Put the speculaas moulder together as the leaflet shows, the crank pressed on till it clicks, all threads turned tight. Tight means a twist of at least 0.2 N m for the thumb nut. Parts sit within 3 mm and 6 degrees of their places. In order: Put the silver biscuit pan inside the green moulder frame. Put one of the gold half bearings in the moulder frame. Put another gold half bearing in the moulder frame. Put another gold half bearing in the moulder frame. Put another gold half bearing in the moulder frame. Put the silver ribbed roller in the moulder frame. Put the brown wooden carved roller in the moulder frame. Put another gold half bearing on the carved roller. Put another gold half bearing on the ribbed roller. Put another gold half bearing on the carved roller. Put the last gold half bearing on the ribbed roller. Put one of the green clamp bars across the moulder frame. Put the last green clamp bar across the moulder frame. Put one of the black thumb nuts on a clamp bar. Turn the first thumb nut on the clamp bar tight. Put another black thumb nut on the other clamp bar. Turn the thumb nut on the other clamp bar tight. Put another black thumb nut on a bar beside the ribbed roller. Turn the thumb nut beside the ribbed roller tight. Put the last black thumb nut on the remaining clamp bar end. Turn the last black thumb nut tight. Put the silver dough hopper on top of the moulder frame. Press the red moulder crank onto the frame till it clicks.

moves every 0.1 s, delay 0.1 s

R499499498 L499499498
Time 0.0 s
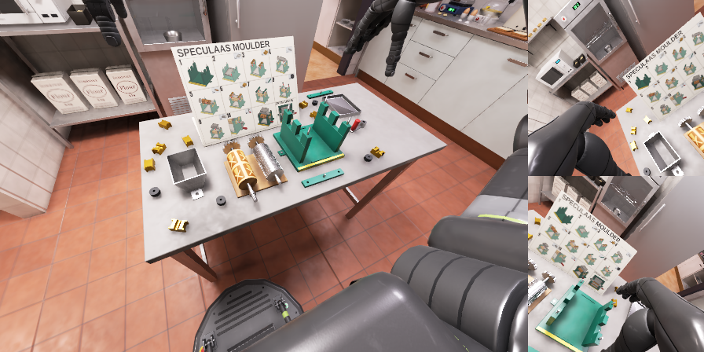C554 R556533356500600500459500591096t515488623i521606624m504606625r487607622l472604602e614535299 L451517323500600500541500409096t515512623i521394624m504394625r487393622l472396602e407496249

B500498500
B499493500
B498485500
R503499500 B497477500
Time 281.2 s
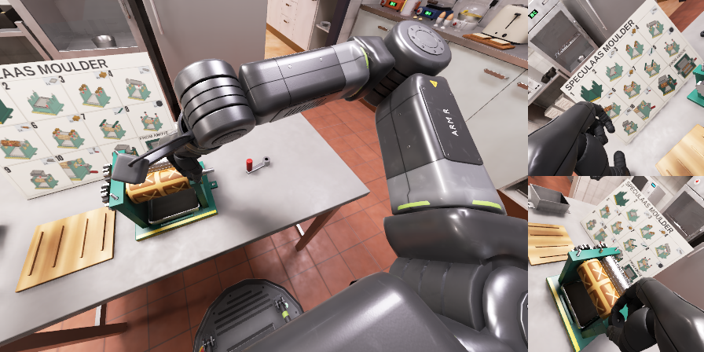C554 R464576306500600499419500558007t511532623i517563624m506545563r490543556l478542551e556527328 L368562292500600500523500403018t517476606i517431607m506456574r490460566l479460559e371532192

R502499501500513500500
R501499500500500500500t511541475i509457474
Rt496514492i508461476
Rt494507497
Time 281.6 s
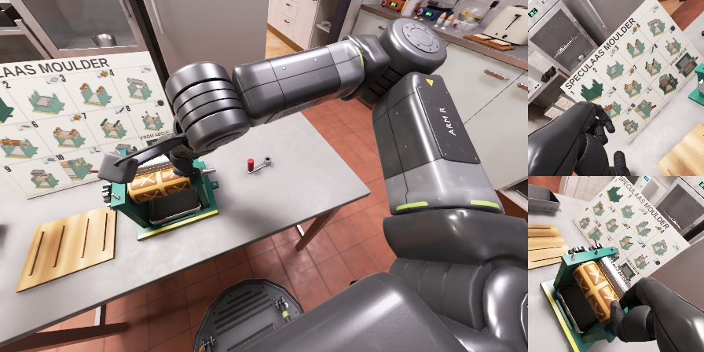C554 R463577306500600499422500562000t528564608i517553621m506545562r490543556l478542551e555526328 L368563292501600500523500403018t517476606i517431607m506456574r490460566l479460559e372532192

Rt493507497
Rt494508496i509464476
Rt494508495i509463475
hold
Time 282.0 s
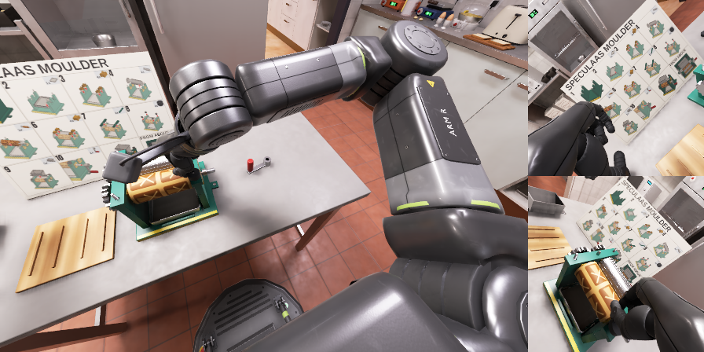C554 R463576305499600499421500561000t527565610i517555623m506545562r490543556l478542551e555527328 L368562292500600500523500403018t517476606i517431607m506456574r490460566l479460559e372532192

Rt493507495
Rt492500500i506469481m500501498r500501498l500501498
Rt492494505i505476487m500501497
Rt491487508i503483492r500501498
R508497497t493486508i502487493m500500499r500500499
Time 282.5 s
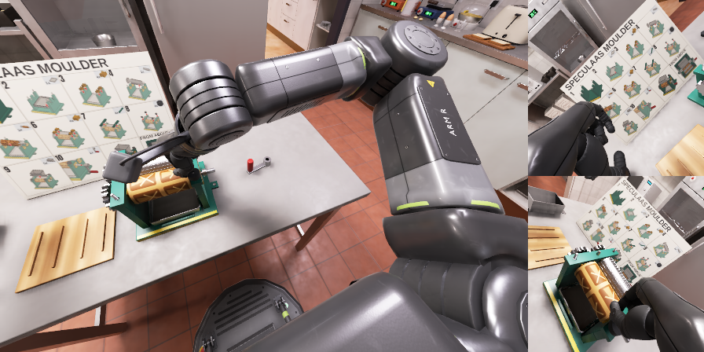C554 R463576305499600499421500561000t527563611i516555623m506546560r490544554l478543549e555527328 L368562292500600500523500403018t517476606i517431607m506456574r490460566l479460559e372532192

R507494497t492477510i500498497m500500502r500500503l500499501
R506490498t493465512i498511501m500496509r500497509l502496506
R505487499t494465509i498515501m500498514r500497508l501497510
R504487501t492470505i499514501r500498508l501498508
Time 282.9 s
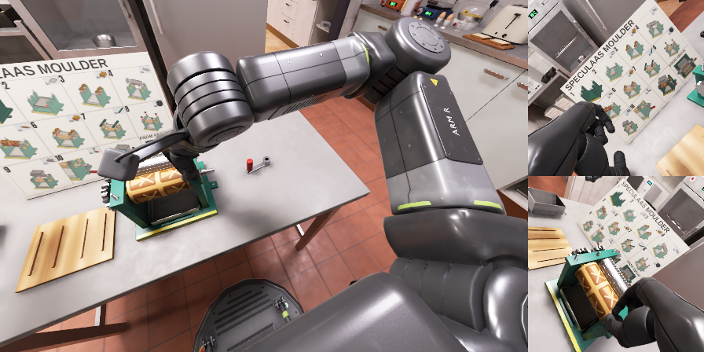C554 R464574305500600499421500561002t521537623i515565624m507543566r490542560l479540553e555526328 L368562292500600500523500403018t517476606i517431607m506456574r490460566l479460559e371532192

R501488501t495487501m500502505r500499505
R502490501500497500500t498498499i500501500m500501502r500500502l500500502
R506494503501492499500i500498500r500500501
R509496505501490499500t500502500
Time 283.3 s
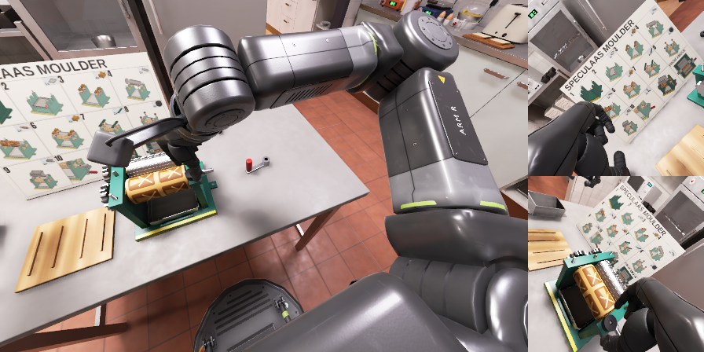C554 R464570306500600499419500559026t516519625i514575625m507544574r490540565l478539559e556524327 L368562292500600500523500403018t517476606i517431607m506456574r490460566l479460559e371532192

Rt499501500r500500501
Rt499501500i500499501
hold
R501500499t500501500
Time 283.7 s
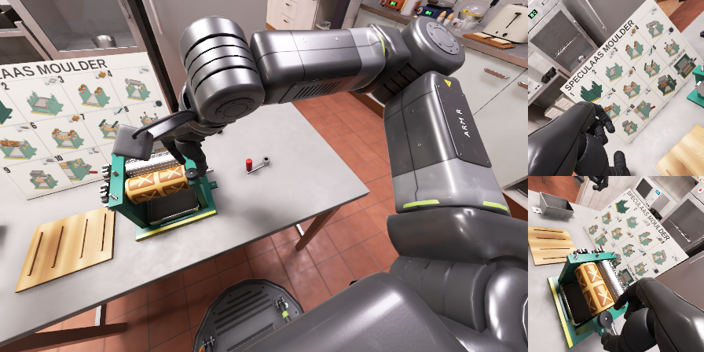C554 R466569307501600500415501553024t515520625i514574625m507544574r490540566l478539560e559526327 L368562292500600500523500403018t517476606i517431607m506456574r490460566l479460559e371532192

R502501499i500499500
R502503499
R502506500500499500500e501500500
R501509500
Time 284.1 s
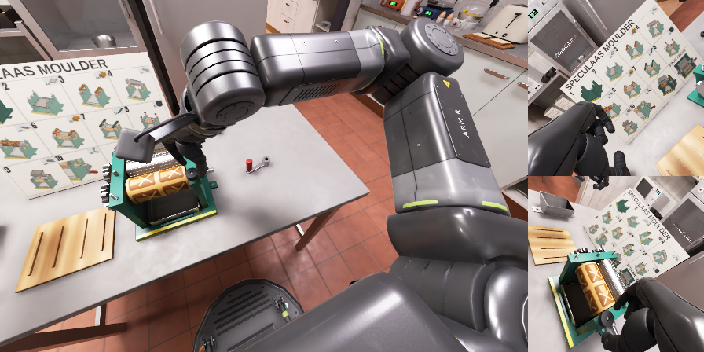C554 R466571307501600500415501553023t515521625i515573625m507544574r490540566l478539560e559526328 L368562292500600500523500403018t517476606i517431607m506456574r490460566l479460559e371532192

R501510500
R501509499
R502508499
R502505499
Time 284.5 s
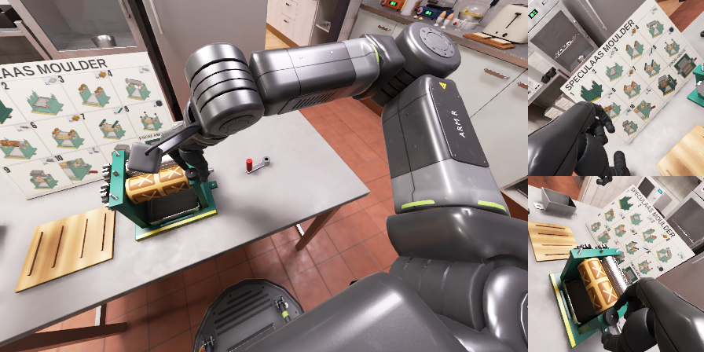C554 R466575307501600500415501552023t515521625i515573625m507544574r490540566l478539560e559527328 L368562292500600500523500403018t517476606i517431607m506456574r490460566l479460559e371532192

hold
R501500499
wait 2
R498499500t500502500i500498500
R494499501500501501500t500505500i500495500
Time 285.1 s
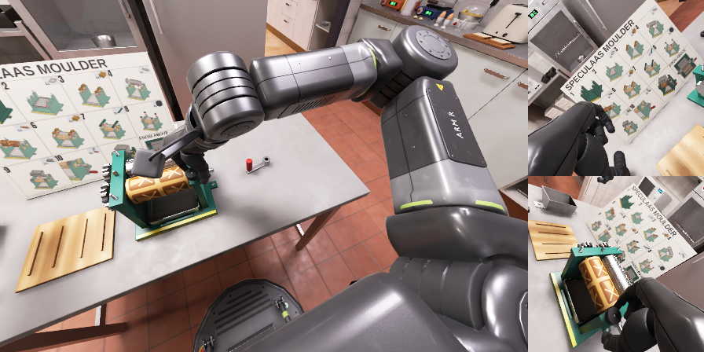C554 R466576307501600500415501552023t515521625i515573625m507544574r490540566l478539560e559528328 L368562292500600500523500403018t517476606i517431607m506456574r490460566l479460559e371532192

Rt500505500
Rt500505500i500495500
Rt500505500i500495500
Rt500502500i500495500
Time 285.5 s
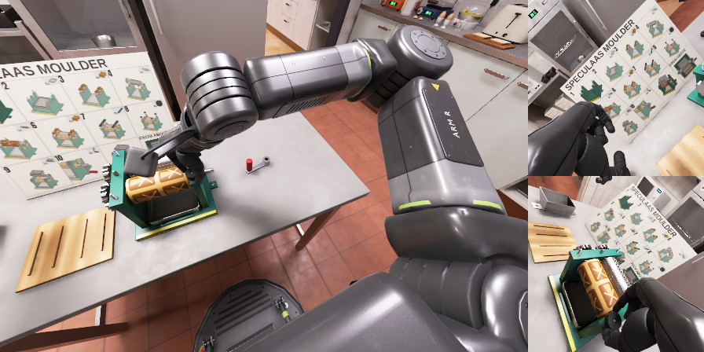C554 R464576307500600500415500553016t515526625i515569625m507544574r490540566l478539560e558528328 L368562292500600500523500403018t517476606i517431607m506456574r490460566l479460559e371532192

Rt499499500i500495500
Rt500509498i501491498
Rt503529489i505473489m500500497r500500497l501500498
Rt506545477i509460477
R501499499t506548473i509456472m500500497r500500497l501501497
